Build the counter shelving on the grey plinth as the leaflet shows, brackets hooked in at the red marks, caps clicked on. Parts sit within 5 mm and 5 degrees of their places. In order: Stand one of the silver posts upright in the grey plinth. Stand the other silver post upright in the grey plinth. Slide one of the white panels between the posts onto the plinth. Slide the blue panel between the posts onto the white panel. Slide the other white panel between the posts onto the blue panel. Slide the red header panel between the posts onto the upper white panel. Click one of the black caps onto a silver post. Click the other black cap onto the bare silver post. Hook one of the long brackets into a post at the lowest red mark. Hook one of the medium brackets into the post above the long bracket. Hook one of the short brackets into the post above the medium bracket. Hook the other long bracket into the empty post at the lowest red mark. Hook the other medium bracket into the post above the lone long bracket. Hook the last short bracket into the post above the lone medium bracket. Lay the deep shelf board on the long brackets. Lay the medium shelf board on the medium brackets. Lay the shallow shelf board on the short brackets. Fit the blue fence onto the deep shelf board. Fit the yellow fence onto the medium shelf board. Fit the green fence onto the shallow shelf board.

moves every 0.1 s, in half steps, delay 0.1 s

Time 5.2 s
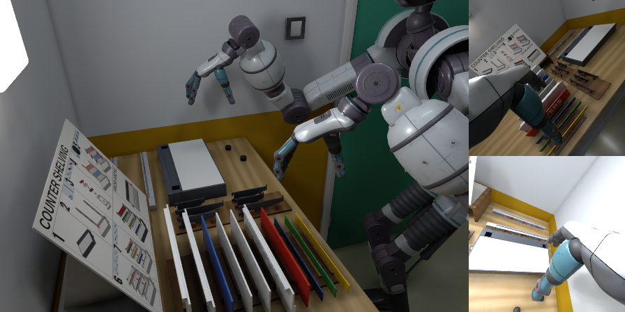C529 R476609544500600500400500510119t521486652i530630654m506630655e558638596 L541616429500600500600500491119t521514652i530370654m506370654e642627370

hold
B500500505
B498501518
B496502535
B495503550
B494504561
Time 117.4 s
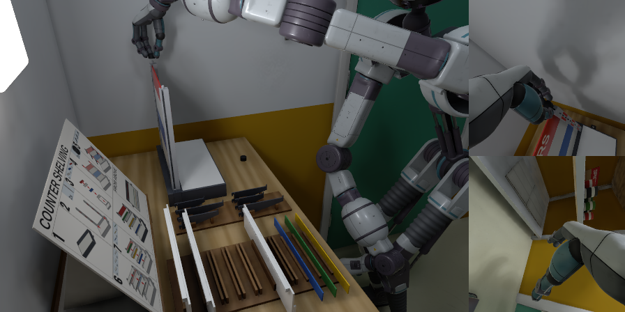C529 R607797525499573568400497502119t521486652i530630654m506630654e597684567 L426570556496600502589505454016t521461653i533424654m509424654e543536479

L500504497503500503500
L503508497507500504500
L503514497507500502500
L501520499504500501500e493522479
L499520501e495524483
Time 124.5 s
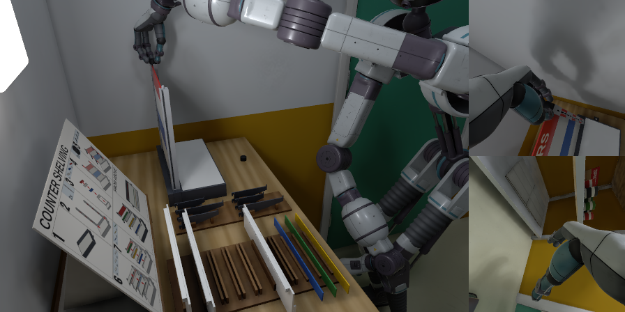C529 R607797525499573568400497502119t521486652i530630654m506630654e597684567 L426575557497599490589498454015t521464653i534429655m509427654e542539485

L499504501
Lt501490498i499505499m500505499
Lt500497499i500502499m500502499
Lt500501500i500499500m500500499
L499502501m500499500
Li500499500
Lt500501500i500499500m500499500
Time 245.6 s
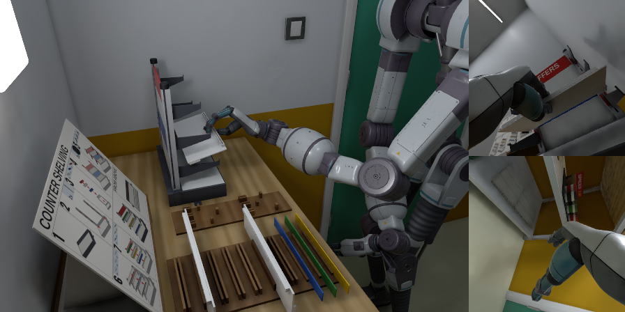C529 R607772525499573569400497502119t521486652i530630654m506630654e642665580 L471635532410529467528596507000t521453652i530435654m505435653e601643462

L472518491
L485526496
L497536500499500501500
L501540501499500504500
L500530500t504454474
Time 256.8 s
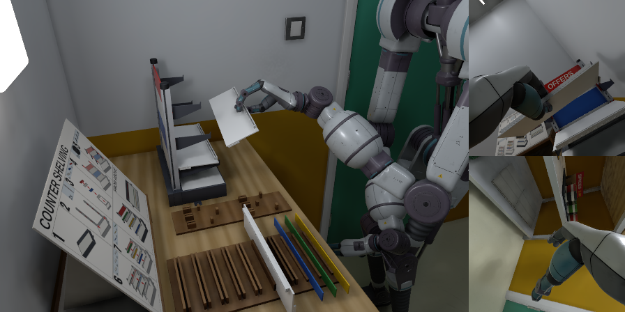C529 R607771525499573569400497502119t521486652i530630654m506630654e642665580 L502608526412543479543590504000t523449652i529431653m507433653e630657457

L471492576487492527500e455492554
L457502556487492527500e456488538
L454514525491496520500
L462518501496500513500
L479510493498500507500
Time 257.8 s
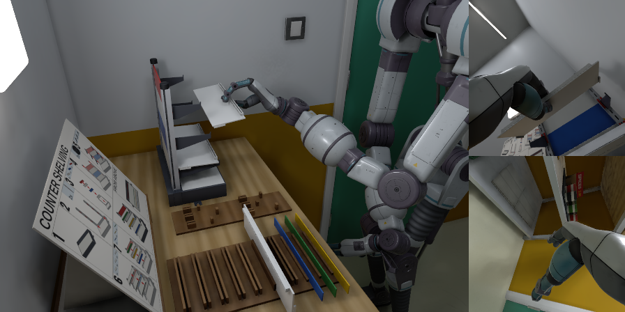C529 R607772525499573569400497502119t521486652i530630654m506630654e642665580 L490609537407521471523597497000t523449652i529431653m507433653e619654465

L482502495499498499500
L461506491497498497500
L441510485496498496500
L430514482496498496500e462478498
L425514480t503458476m500516491e456476495
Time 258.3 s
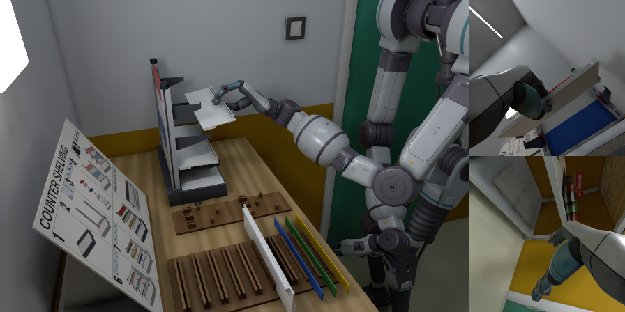C529 R607772525499573569400497502119t521486652i530630654m506630654e642665580 L479611534408523469526596495000t523449652i529431653m507433653e613651466

L427512479
L438516482
L451510487m498517490
L465512490
L476512493500500503500m497518489
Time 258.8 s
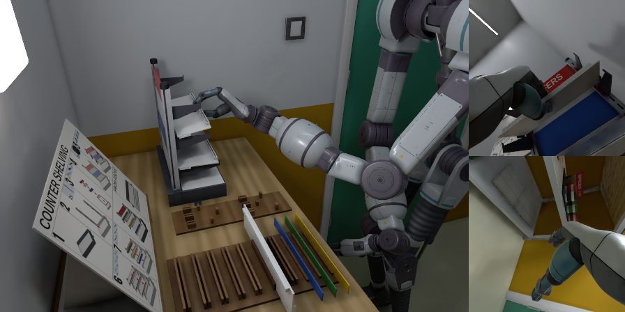C529 R607772525499573569400497502119t521486652i530630654m506630654e642665580 L463615529408523469526596494000t523450652i530431653m511433653e604646466

L489518494497500508500
L499524499494500514500m499517491
L500524500496500515500m504512494
L499518499497500511500
L499510499498500507500m501514492
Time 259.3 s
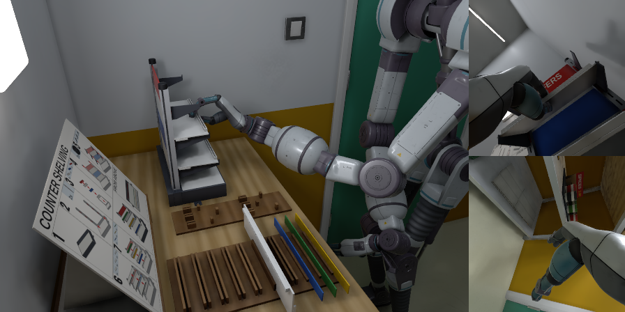C529 R607772525499573569400497502119t521486652i530630654m506630654e642665580 L462620529406512468515598491000t523449652i529431653m506433653e602644465

hold
hold
L497502500t503458476m503513493
hold
Lt501467484i500521491m502510496
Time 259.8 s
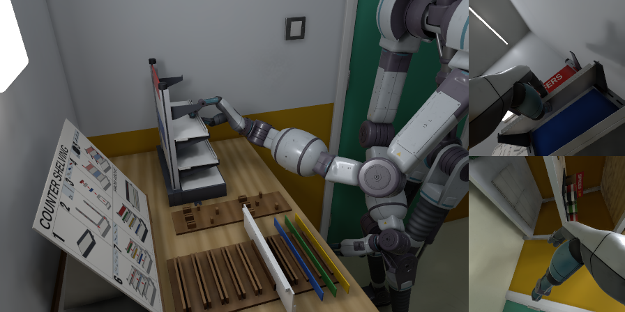C529 R607772525499573569400497502119t521486652i530630654m506630654e642665580 L462620529406510468514599491000t522449652i529431653m505433653e602644465

Lt500488496i500507498m500504499
Lt500501500i500500499m499500500
Li500500499
Lt500500499i500500499m499499499
Lt500500499i500499500
Lt500502499i500497500m499497499
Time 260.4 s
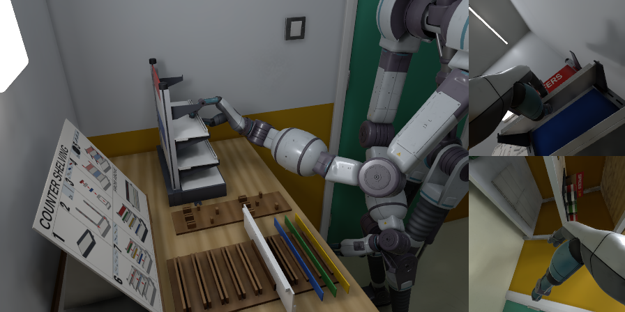C529 R607772525499573569400497502119t521486652i530630654m506630654e642665580 L462620529406510468514599491002t523452652i529429653m504431653e602644465

L499498499t499509500i500492501m500492500
L501496501t499513501i500487501m500487501
L513498504t499510502i501491502m502491502
L527500507i501496501
L538498510i501501501
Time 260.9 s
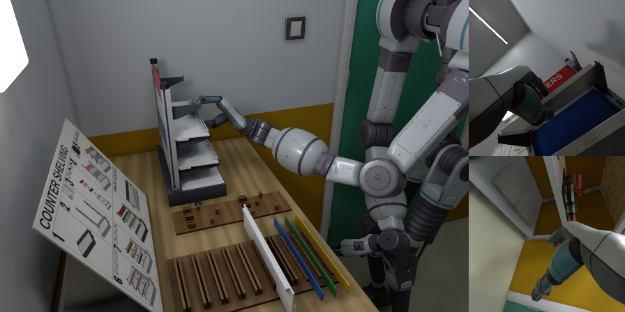C529 R607772525499573569400497502119t521486652i530630654m506630654e642665580 L464620530406511468514599491027t521465653i530416655m505419654e604645465

L542496512i500502500
L537498512i500503500
L527500507500500500500
L514502503
hold
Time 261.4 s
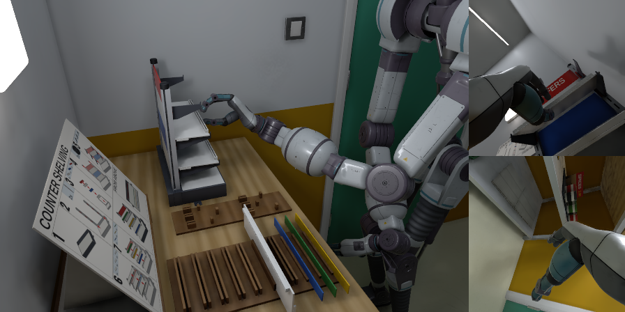C529 R607772525499573569400497502119t521486652i530630654m506630654e642665580 L473619532406511468515599491026t521465654i530419655m505419654e609649464

hold
hold
L514494486503500497500t500499500i500501500m500501500
L533488471503500494500
L552482456506500492500e545516457
L563476444509500489500e555516450
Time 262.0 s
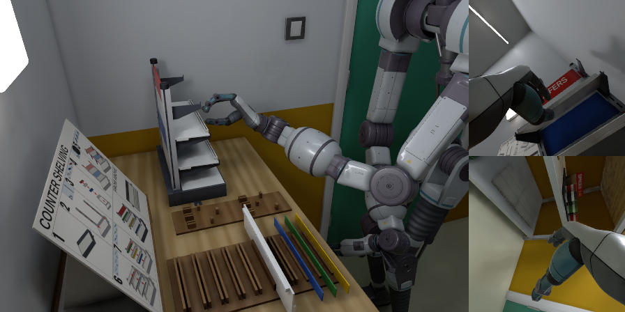C529 R607772525499573569400497502119t521486652i530630654m506630654e642665580 L477618528406514468518598493024t521464653i530420655m505420654e615651459

L567474435507500487500
L569480430509500486500
L566484425509498483500
L561488422509498480500e557506444
L552496416510498479500e552498439
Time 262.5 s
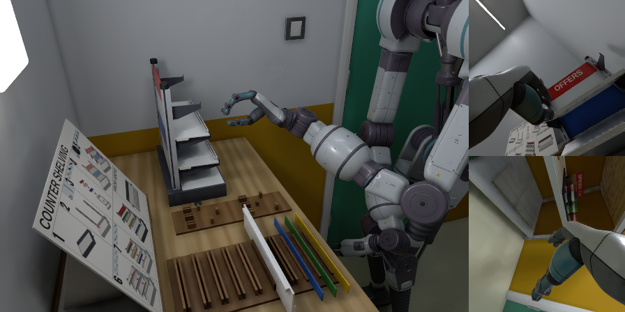C529 R607772525499573569400497502119t521486652i530630654m506630654e642665580 L496613509409531470532595501024t521464653i530420655m505420654e633654444

L544506410510498476500e549492439
L534512409510496473500e541486438
L525520408510496470500e532480435
L517528408510498468500e525476434
L510532407510498468500e518470432
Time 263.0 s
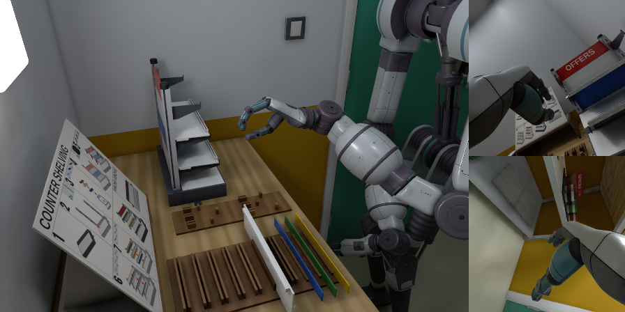C529 R607772525499573569400497502119t521486652i530630654m506630654e642665580 L507617485421555473554583511024t521464653i530420655m505420654e644650425

L504534407509496466500e512464432
L501534407509498466500e510458432
L503536408510498468500e511454431
L504538407512498466500
L503532405510500468500
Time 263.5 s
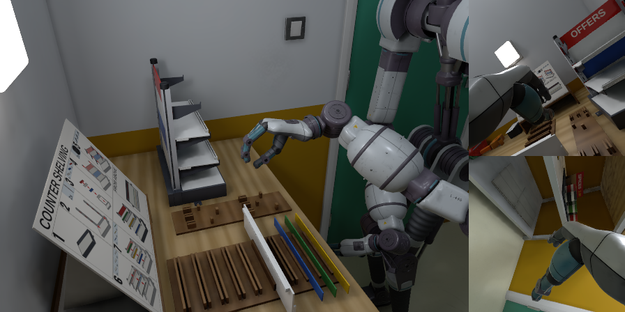C529 R607772525500573569400497502119t521486652i530630654m506630654e642665580 L509628459442579479576561520024t521464653i530420655m505420654e648638406

L503534405510502468500
L503534405512502466500e507438432
L503534405512502466500e504436435
L503532405510502468500e505438442
L504532407510502468500
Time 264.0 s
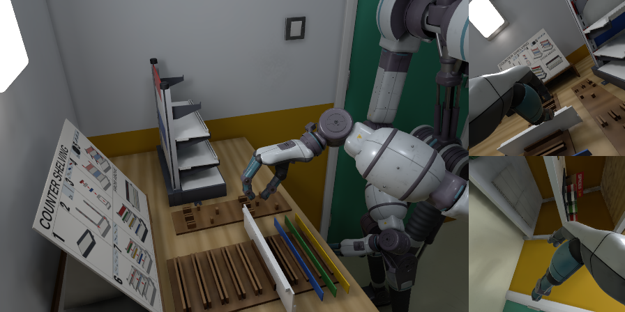C529 R607772525499573569400497502119t521486652i530630654m506630654e642665580 L511638433469594489591533523024t521464653i530420655m505420654e651622389

L503530411512502469500
L501528418510502473500
L502522436507502479500
L502514456506502486500
L502508479503502492500
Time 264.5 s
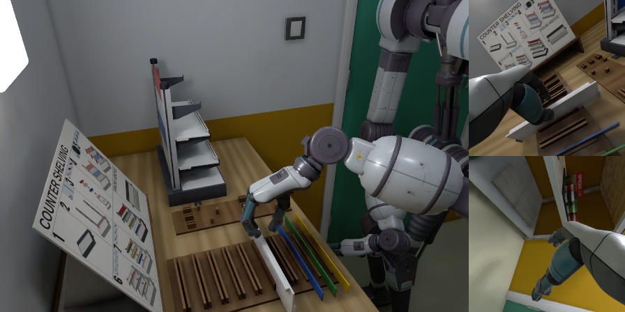C529 R607772525499573569400497502119t521486652i530630654m506630654e642665580 L513646412493600498597508524024t521464653i530420655m505420654e650612381

hold
hold
hold
L500500500
L499510499499498501500
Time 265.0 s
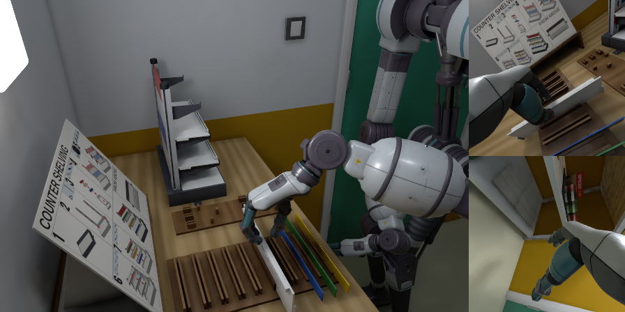C529 R607772525499573569400497502119t521486652i530630654m506630654e642665580 L514646410495600499597505523024t521464653i530420655m505420654e650612381

L496528496497496500500
L493542496497496500500
L494542497
L499530499
hold
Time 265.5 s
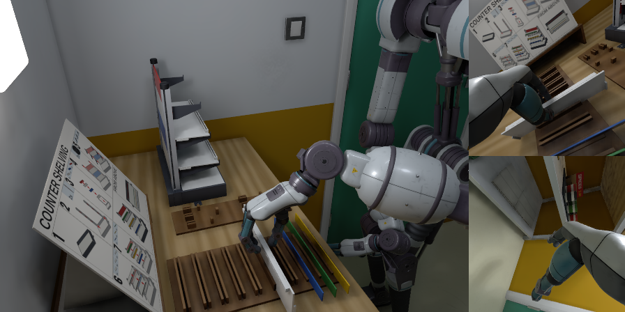C529 R607772525499573569400497502119t521486652i530630654m506630654e642665580 L513655410495600497597505525024t521464653i530420655m505420654e651615383

L500502500
hold
hold
L500500500t500496500i500504500m500503500
Lt500494500i500505500m500504500
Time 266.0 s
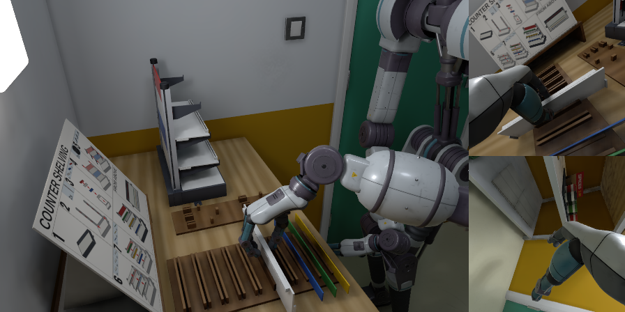C529 R607772525499573569400497502119t521486652i530630654m506630654e642665580 L513656410495600497597506525023t521464653i530421655m505420654e651616384

L503502500i500506500m500504500
Lt500495500i500506500m500504500
Lt500495500i500506500m500504500
L501502501t500495500i500506500m500505501
Lt500500499i500501499m500505500
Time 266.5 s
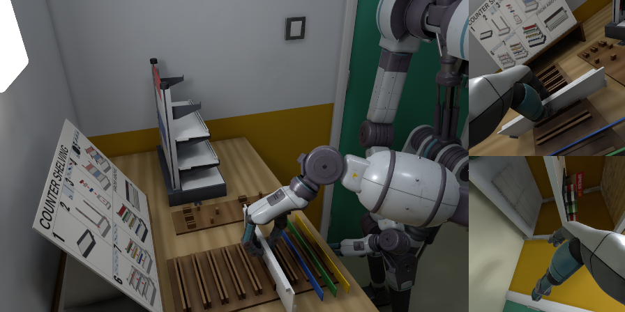C529 R607772525499573569400497502119t521486652i530630654m506630654e642665580 L513656410495600497597506525008t521457654i530429655m505427654e651616383

L503502500t500500499m500505500
Lm500506499
L503502500t501492498i500506499m500502499
Lt503473490i499518493m501507496
Lt506458479i499529486m501512492
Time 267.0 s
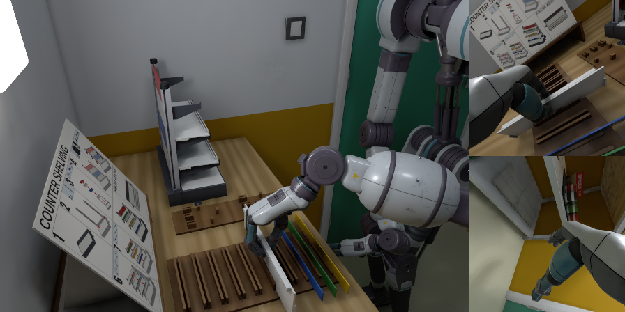C529 R607772525499573569400497502119t521486652i530630654m506630654e642665580 L514657410495600497597506525002t522454653i530430655m505433654e652616383

Lt507455475i499531483m501514492
L500492500
L500472500m502514493
L499450504t506457476
L495434527498500507500
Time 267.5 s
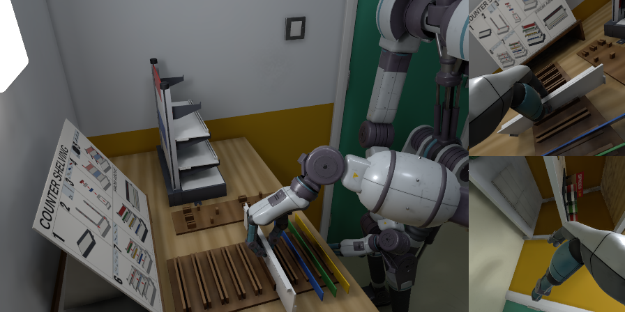C529 R606771525499573569400497502119t521486652i530630654m506630654e642665580 L514654410496600497597505525000t522451652i529433653m506434653e651614382

L492430552498500513500e484498501
L492442578498500516500e481512512
L490450590500500517500
L490452596498502518500
L490454596498500518500
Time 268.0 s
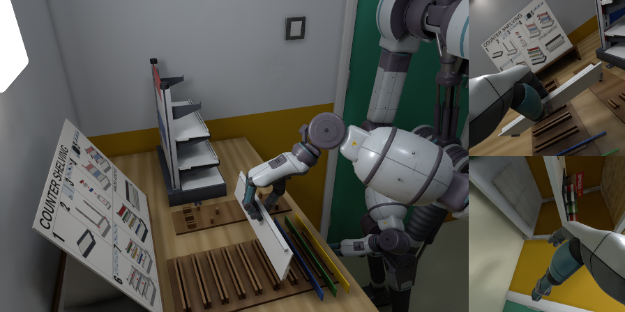C529 R607772525499573569400497502119t521486652i530630654m506630654e642665580 L511637428483598496595517525000t523451652i529433653m507434653e645619387

L489456597498500518500
L489456597497500520500
L489454597495500521500
L489456597494500523500e457534553
L489456597493500524500e455530554
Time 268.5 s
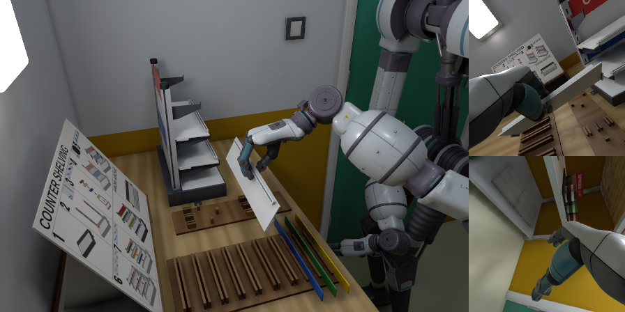C529 R607772525499573569400497502119t521486652i530630654m506630654e642665580 L507625454465593493590536524000t523451652i529433653m507434653e634629401

L487454596493500524500
L487456596491500525500
L486456597490500527500
L486456597488500525500e451522567
L487456596488500525500e451516567
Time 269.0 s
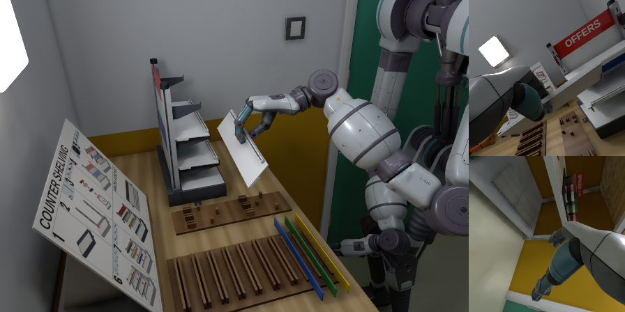C529 R607772525499573569400497502119t521486652i530630654m506630654e642665580 L502612481444581485579558520000t523451652i529433653m507434653e620637419

L484454593490500527500e455516569
L483456595491500528500e455512569
L482452593490500530500e455506566
L480452592487500529500e455502566
L480452592487500529500e455498563
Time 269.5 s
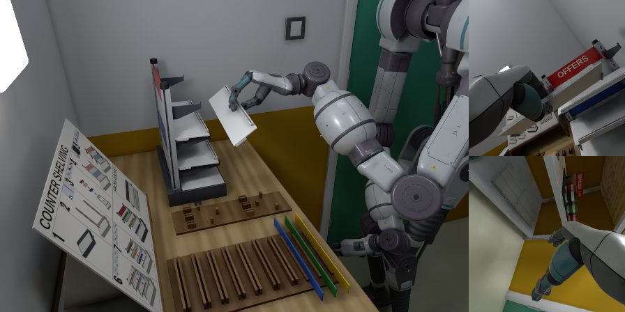C529 R607772525499573569400497502119t521486652i530630654m506630654e642665580 L496598506425562476561578513000t523451652i529433653m507434653e607640438

L479452590488500528500e457494562
L477450589490502530500e457488559
L473454584488502531500e457484553
L459470567488502531500e461482538
L448486547490502530500e466480522
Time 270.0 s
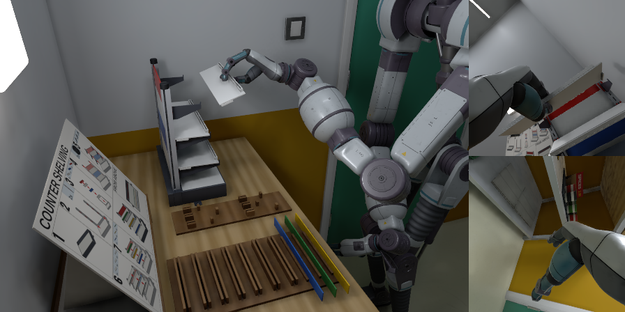C529 R607772525499573569400497502119t521486652i530630654m506630654e642665580 L489584530412536470537593502000t523451652i529433653m507434653e595636454

L447502520493500524500e477482505
L456514498496500515500
L476510493
hold
hold
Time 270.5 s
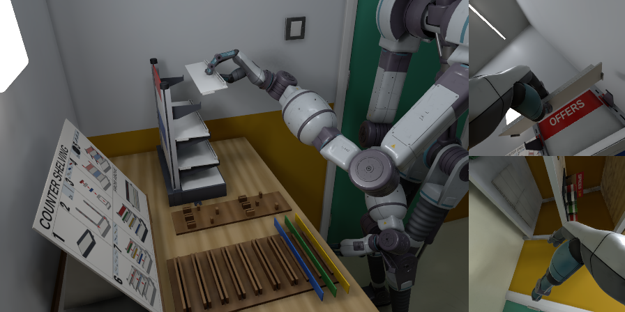C529 R607772525499573569400497502119t521486652i530630654m506630654e642665580 L478584534407521469523597497000t523451652i529433653m507434653e592634454

hold
L480504494500498497500
L456506487502496493500
L437510483503496494500e477482511
L428516481501498496500e474478508
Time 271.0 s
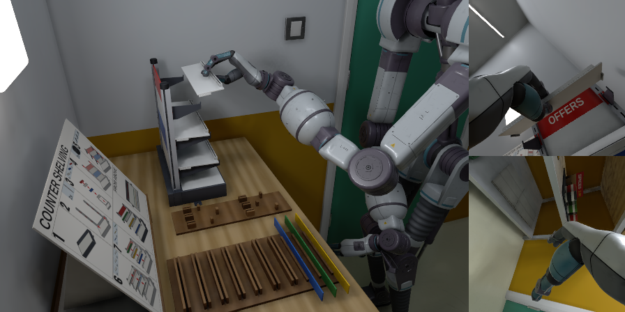C529 R607772525499573569400497502119t521486652i530630654m506630654e642665580 L472585532408524467526597499000t523451652i529433653m507434653e589632456

L431518481e480480505
L442518484501500499500e484484504
L456514487t504457476i499529485e486488503
L470514490499500501500e492492500
L487514496497500508500e499498499
